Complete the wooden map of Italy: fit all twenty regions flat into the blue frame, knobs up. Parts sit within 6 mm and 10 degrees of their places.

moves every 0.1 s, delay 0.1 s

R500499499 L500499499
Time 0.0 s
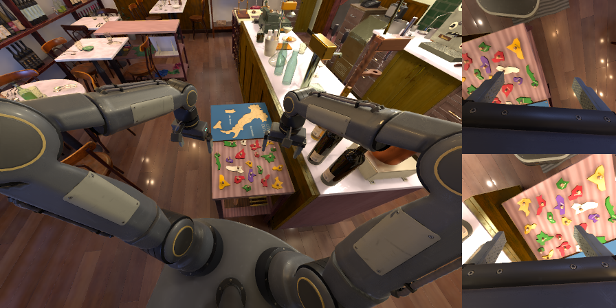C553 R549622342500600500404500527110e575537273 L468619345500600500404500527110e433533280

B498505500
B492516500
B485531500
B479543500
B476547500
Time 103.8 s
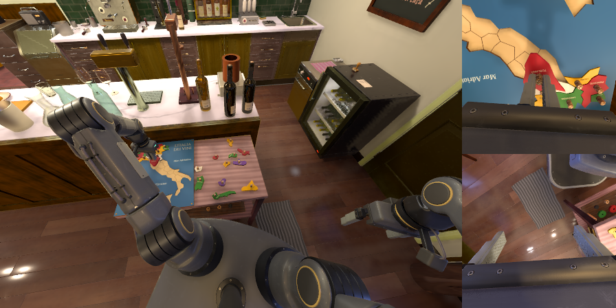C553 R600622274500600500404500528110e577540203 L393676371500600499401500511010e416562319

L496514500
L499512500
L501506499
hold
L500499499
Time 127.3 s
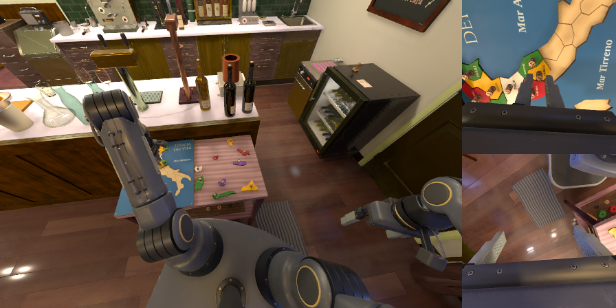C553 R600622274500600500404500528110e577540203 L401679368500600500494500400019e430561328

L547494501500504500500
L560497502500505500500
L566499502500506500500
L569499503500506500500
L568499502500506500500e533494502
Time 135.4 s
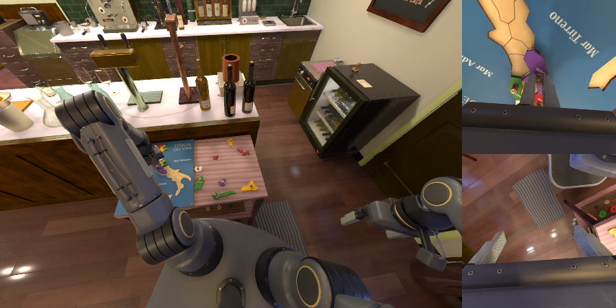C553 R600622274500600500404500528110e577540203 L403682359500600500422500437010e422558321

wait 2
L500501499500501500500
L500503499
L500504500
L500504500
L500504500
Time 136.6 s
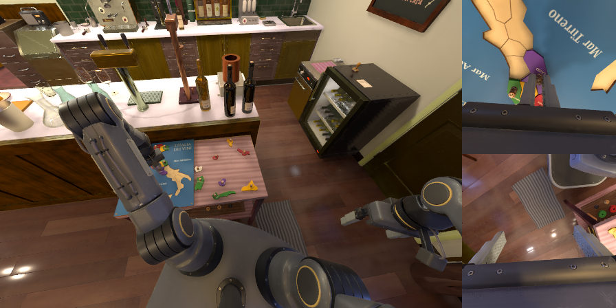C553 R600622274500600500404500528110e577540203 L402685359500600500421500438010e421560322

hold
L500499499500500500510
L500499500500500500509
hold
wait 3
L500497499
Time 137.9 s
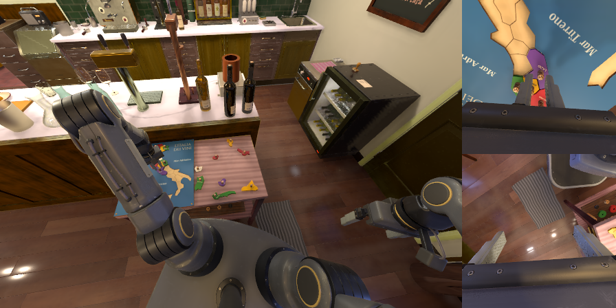C553 R600622274500600500404500528110e577540203 L404679359500600500421500438019e423557320

L543494502500501500500
L554497503499502500500
L562499503500502500500
L565499503500502500500
L563500503500502500500
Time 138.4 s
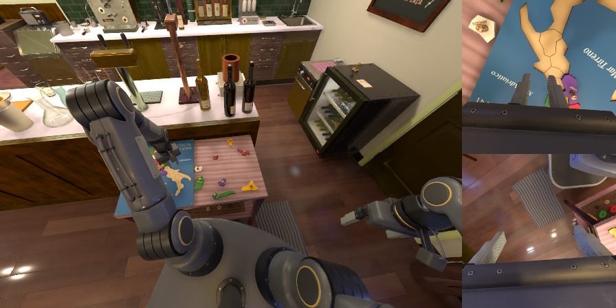C553 R600622274500600500404500528110e577540203 L428677361500600500420500441027e434552320

L560500503
L550503502500501500500
L537507501500501500500
L521510501
L509510500
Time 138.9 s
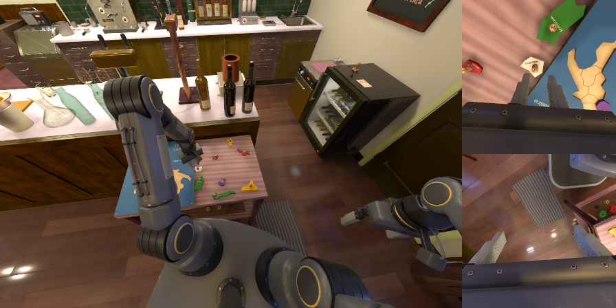C553 R600622274500600500404500528110e577540203 L453679363500600500418500442027e449551325

L502508500
hold
hold
hold
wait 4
L499502499
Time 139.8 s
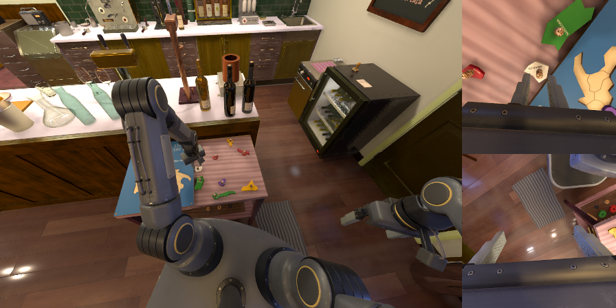C553 R600622274500600500404500528110e577540203 L455682363500600500418500443027e451553328

L499505499
L499509499
L500510499
L500509499
L500507499
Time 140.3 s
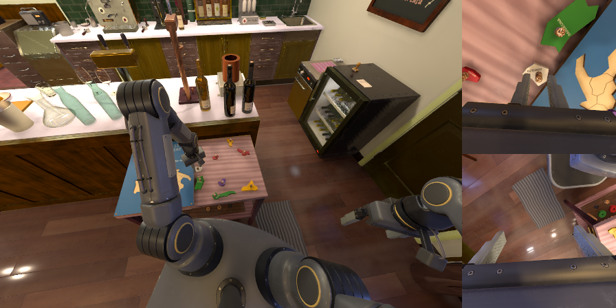C553 R600622274500600500404500528110e577540203 L454685363500600500418500443027e451555330

hold
hold
hold
L499499499500500500479
hold
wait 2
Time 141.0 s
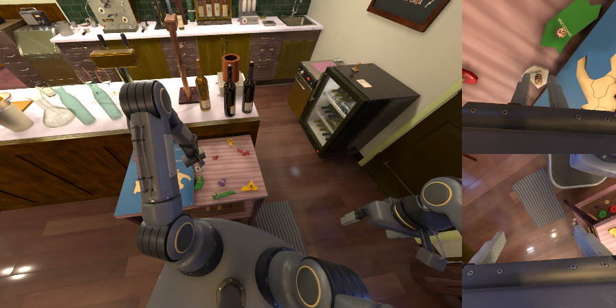C553 R600622274500600500404500528110e577540203 L454687363500600500418500443027e451557331

hold
hold
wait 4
L500494499
L500486499
L497478499501502500500
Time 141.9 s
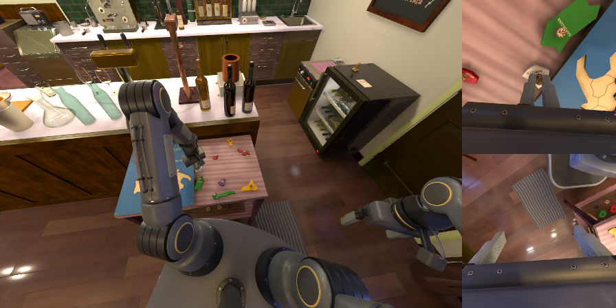C553 R600622274500600500404500528110e577540203 L454686363500600500418500443010e451556330

L492474499500504500500
L479477500500510500500
L466484500500516500500
L452492500500522500500
L444497500500526500500
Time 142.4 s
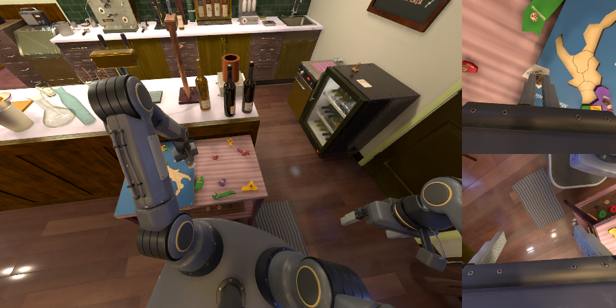C553 R600622274500600500404500528110e577540203 L444675363500600500410500457010e444550323

L440499500500528500500
L440500499500529500500
L447500500500526500500
L458503500500521501500
L473509500500514501500
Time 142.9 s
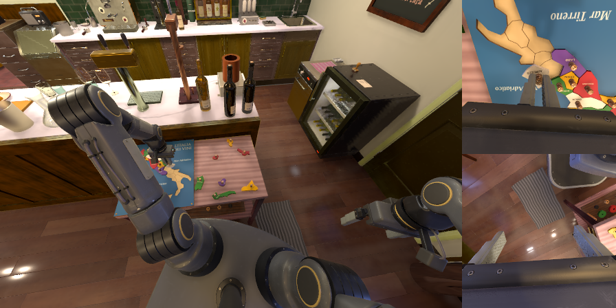C553 R600622274500600500404500528110e577540203 L416675363501600500400501502010e426553318

L487514500
L495514500501502500500
L499511499
L500506499
hold
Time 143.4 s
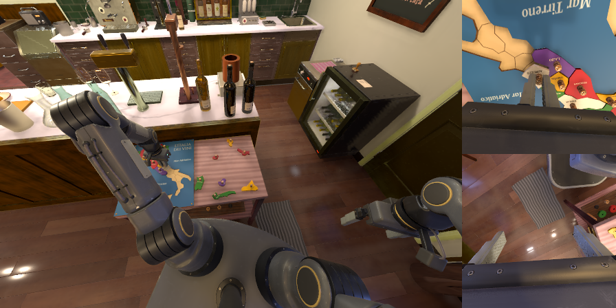C553 R600622274500600500404500528110e577540203 L411682363500600500401500512010e421558320

L500500499
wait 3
L501499499
hold
L501499500
hold
hold
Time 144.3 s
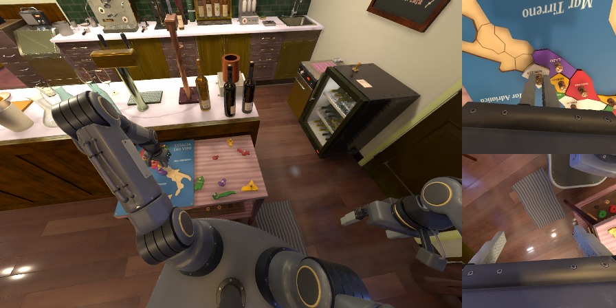C553 R600622274500600500404500528110e577540203 L411682363500600500401500511010e421558320

hold
L500500499
L501501499
L501503499
L500504499
L499504499
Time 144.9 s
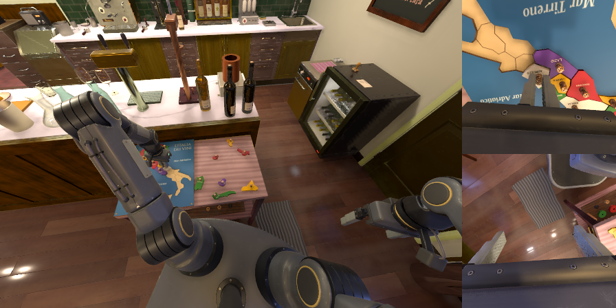C553 R600622274500600500404500528110e577540203 L411683363500600500401500511010e421559321

L499503499
L500503500
L500503500
hold
hold
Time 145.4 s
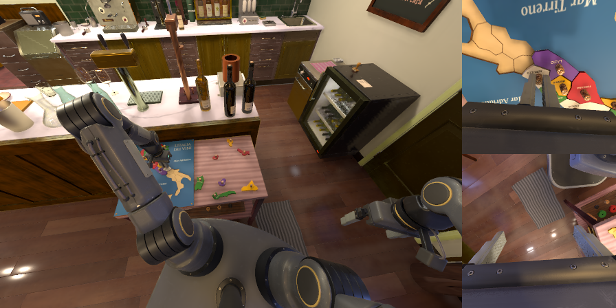C553 R600622274500600500404500528110e577540203 L411685363500600500401500511010e421560322

hold
L500499500500500500510
L500499500500500500509
hold
hold
hold
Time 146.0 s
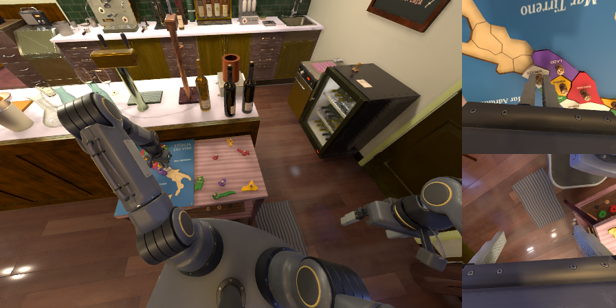C553 R600622274500600500404500528110e577540203 L411685363500600500401500511017e421561322

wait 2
L501494499
L501489499
L504483500
L509481501500500500508
L522484506500501500500
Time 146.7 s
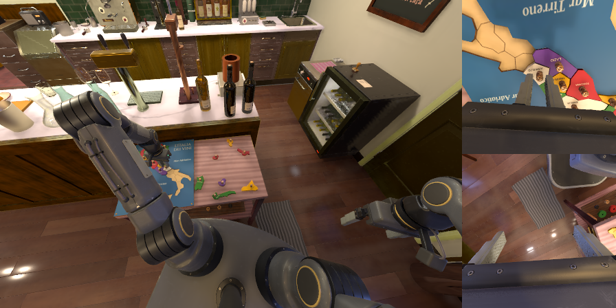C553 R600622274500600500404500528110e577540203 L411682364500600500401500511019e421558320

L537491510
L552496515500502500500e521498511
L562498517500502500500
L567499518500502500500
L569500519500502500500
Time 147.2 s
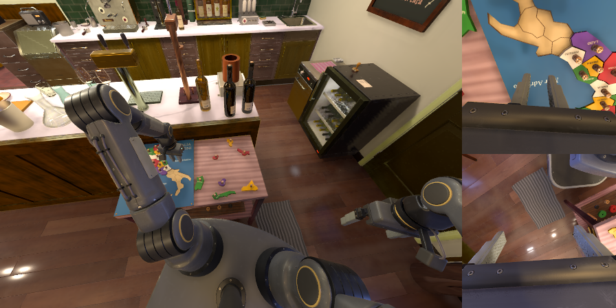C553 R600622274500600500404500528110e577540203 L431677370500600500401500514027e431555323

L566499519500502500500
L566499519500502499500
L562499517500502499500
L559501516500502500500
L546505512500502500500
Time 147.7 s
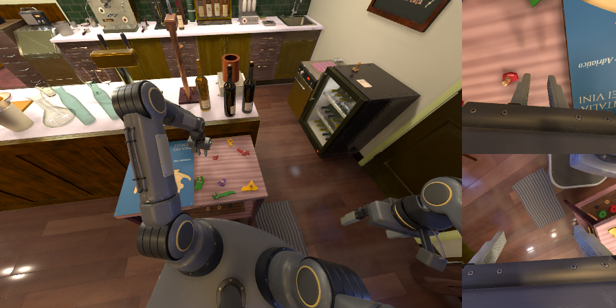C553 R600622274500600500404500528110e577540203 L465677379500600500401500517027e449558332

L530509508
L515511504
L505509501
L500505500
L499501500
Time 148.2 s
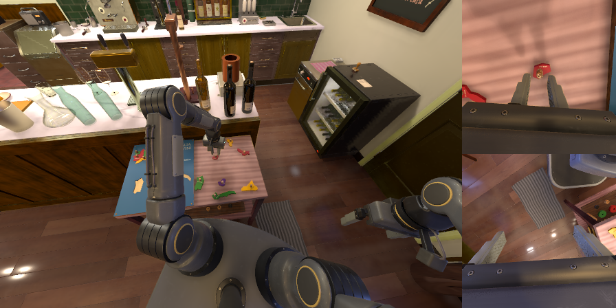C553 R600622274500600500404500528110e577540203 L479681383500600500402500519027e458564337

hold
hold
L499502499
L499505499
L499509499
